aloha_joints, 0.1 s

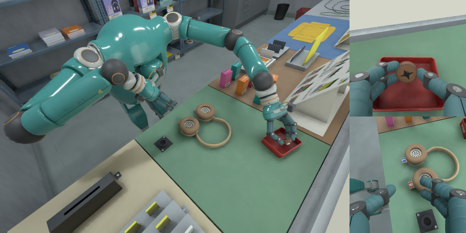R joints 76 77 -30 133 104 -69 85, 397 -97 171, 11 61 -79, 98 -20 -1, 40, tips 0 -29 146, 12 28 146, -12 29 147. L joints 94 49 -69 70 -124 41 -53, 779 137 40, 71 -24 -66, -31 -95 1, 27, tips 0 22 145, 12 -21 146, -12 -22 146. Torso joints 404. Base. Camera 775 -363 578, -54 41 -74, 68 73 -10
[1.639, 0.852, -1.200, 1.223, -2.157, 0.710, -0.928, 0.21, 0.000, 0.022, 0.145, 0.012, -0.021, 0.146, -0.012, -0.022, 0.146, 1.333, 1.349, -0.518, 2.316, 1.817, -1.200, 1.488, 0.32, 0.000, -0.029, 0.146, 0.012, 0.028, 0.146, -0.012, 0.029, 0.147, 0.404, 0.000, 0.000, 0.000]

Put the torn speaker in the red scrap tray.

[1.623, 0.837, -1.203, 1.204, -2.174, 0.688, -0.926, 0.10, 0.000, 0.018, 0.144, 0.012, -0.017, 0.145, -0.012, -0.018, 0.145, 1.332, 1.349, -0.518, 2.316, 1.817, -1.199, 1.487, 0.32, 0.000, -0.029, 0.145, 0.012, 0.028, 0.147, -0.012, 0.028, 0.147, 0.404, 0.000, 0.000, 0.000]
